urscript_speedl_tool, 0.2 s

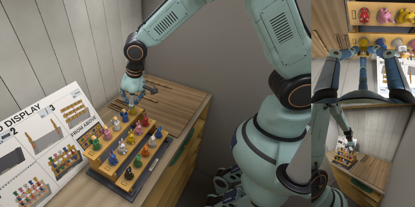R -101 458 580, -16 98 10, -85 -8 -52, 23, tips 0 -20 146, 17 10 146, -17 10 146. Base. Camera 643, 0 62 78, 100 0 0

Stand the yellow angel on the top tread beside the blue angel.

speedl(in_tool([0.005, 0.000, -0.118, 0.00, 0.00, 0.00]), a=5)
rq_move(214)
set_thumb([0.000, 0.000, 0.000])
set_index([0.000, 0.000, 0.000])
set_middle([0.000, 0.000, 0.000])
set_base([0.000, 0.000, 0.00])
